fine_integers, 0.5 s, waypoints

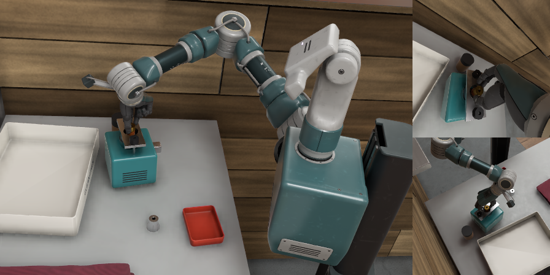R 518 -261 174, 0 2 -100, 5 -100 -2, 30, tips 15 24 124, 24 69 126, 6 69 125, -10 40 66, -21 39 59. Base. Camera 183 781 953, 9 -80 -59, -98 -19 11
51783,-26106,17391,-31250,-857,38,3008,1497,2404,12440,2364,6898,12571,627,6925,12548,-981,4027,6568,-2119,3935,5923,0,0,0

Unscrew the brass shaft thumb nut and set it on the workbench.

51677,-26090,17539,-26976,16108,219,3005,1487,2434,12432,2360,6890,12573,628,6976,12550,-982,4042,6592,-2088,3941,5950,13,-19,1
